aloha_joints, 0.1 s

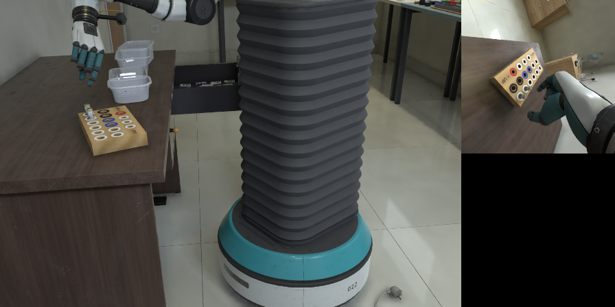R joints 40 1 74 36 -88 -88, 620 -147 853, 38 -4 -92, 6 100 -2, 33, tips 15 14 124, 15 80 125, 6 43 74, -10 40 66, -22 39 59. Torso joints 343. Base. Camera 977 961 1141, -53 -73 -42, -80 60 -3
[0.696, 0.024, 1.295, 0.630, -1.537, -1.542, 0.34, 0.015, 0.014, 0.124, 0.015, 0.080, 0.125, 0.006, 0.043, 0.074, -0.010, 0.040, 0.066, -0.022, 0.039, 0.059, 0.343, 0.000, 0.000, 0.000]

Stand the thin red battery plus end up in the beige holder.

[0.626, 0.056, 1.438, 0.494, -1.640, -1.182, 0.35, 0.015, 0.013, 0.124, 0.015, 0.080, 0.125, 0.006, 0.044, 0.074, -0.010, 0.040, 0.066, -0.021, 0.039, 0.059, 0.343, 0.000, 0.000, 0.000]
